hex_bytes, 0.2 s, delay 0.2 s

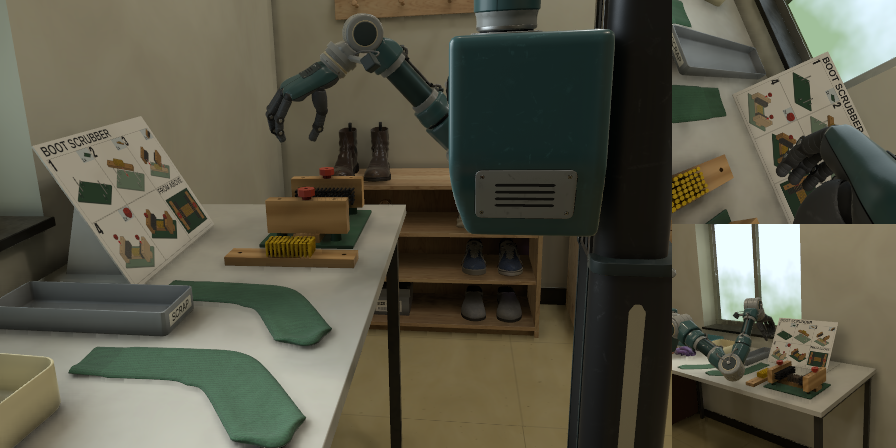R -81 172 1231, -19 96 22, -93 -11 -35, 47, tips 15 16 124, 21 78 125, 4 78 125, -12 79 122, -27 80 109. Base. Camera 1176, -1 27 96, 100 5 0

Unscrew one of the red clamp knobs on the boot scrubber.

7717AC8BC8B38ACAC3823800800800800800800800800800800800800800800800800800800
